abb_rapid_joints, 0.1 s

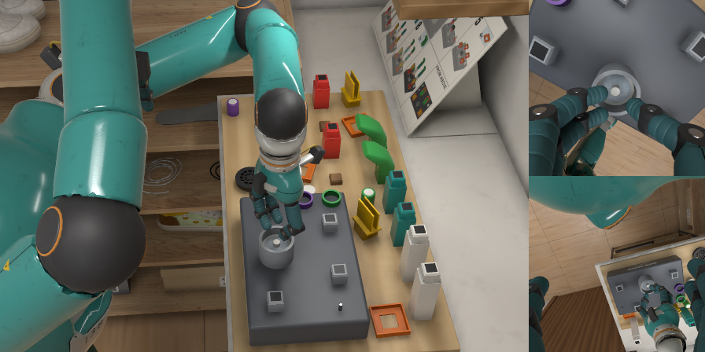R joints 153 37 -58 95 139 -106 18, 216 44 400, 0 0 -100, 0 100 0, 126, tips 0 -75 146, 12 74 147, -12 74 147. L joints 105 65 -61 119 -76 99 32, 405 143 147, -1 1 -100, 68 -74 -1, 16, tips 0 17 145, 12 -16 147, -12 -15 147. Torso joints 431. Base. Camera 495 -622 1030, -10 70 -71, 99 14 0
T_ROB_R: MoveAbsJ [153.1,36.9,-58.3,94.7,139.2,-106.1,17.9], vmax, fine, tool0;
T_ROB_R: g_MoveTo 126.1;
T_ROB_R: Set_thumb [0.0,-74.9,145.6];
T_ROB_R: Set_index [11.5,73.6,146.7];
T_ROB_R: Set_middle [-11.5,73.6,146.7];
T_ROB_L: MoveAbsJ [104.9,64.9,-60.5,119.2,-75.6,99.0,32.4], vmax, fine, tool0;
T_ROB_L: g_MoveTo 15.9;
T_ROB_L: Set_thumb [0.0,17.1,145.3];
T_ROB_L: Set_index [11.5,-16.3,146.9];
T_ROB_L: Set_middle [-11.5,-15.3,146.6];
Set_torso [430.8];
Set_base [0.0,0.0,0.0];

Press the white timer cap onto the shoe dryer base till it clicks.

T_ROB_R: MoveAbsJ [153.2,36.8,-58.3,94.6,139.2,-106.1,17.9], vmax, fine, tool0;
T_ROB_L: MoveAbsJ [104.7,70.1,-59.0,119.0,-74.0,100.2,33.2], vmax, fine, tool0;
T_ROB_L: g_MoveTo 36.8;
T_ROB_L: Set_thumb [0.0,27.6,145.2];
T_ROB_L: Set_index [11.5,-26.4,146.1];
T_ROB_L: Set_middle [-11.5,-26.6,146.7];
